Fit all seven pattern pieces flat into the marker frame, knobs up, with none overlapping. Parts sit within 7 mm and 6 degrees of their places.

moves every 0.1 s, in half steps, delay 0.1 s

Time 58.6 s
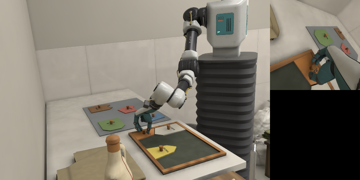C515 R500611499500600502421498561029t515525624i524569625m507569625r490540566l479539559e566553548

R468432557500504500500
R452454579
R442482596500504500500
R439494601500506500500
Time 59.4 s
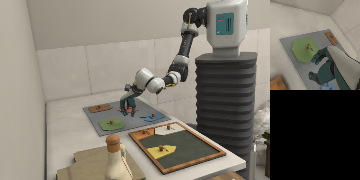C515 R480601531500600502425499566029t515525624i524569625m507569625r490540566l479539559e552561574

R440496600501506502500
R439496601501506502500
R439496601500506500500
R440494600498506501500
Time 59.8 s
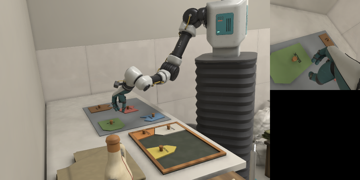C515 R468601550500600502427498569029t515525624i524569625m507569625r490540566l479539559e542560591

R439494601498506501500
R439496601500506500500
R440494600500506500500
R440494600500506500500
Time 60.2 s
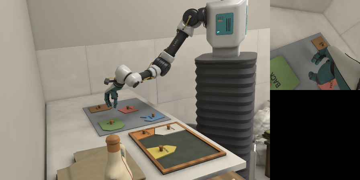C515 R455601570500600501430499572029t515525624i524569625m507569625r490540566l479539559e533552607

R440494600500506500500
R439496601501506502500
R439496599500506503500
R441496597498506501500
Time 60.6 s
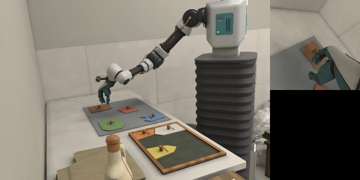C515 R443601590500600501433499574029t515525624i524569625m507569625r490540566l479539559e526543618

R446502588
R459514571500504500500
R474522545
R488522521
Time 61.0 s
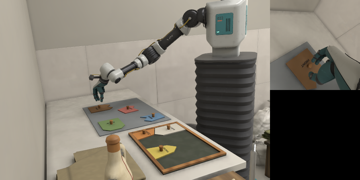C515 R432603606500600500436500576029t515525624i524569625m507569625r490540566l479539559e523539619

R499518506
hold
hold
hold
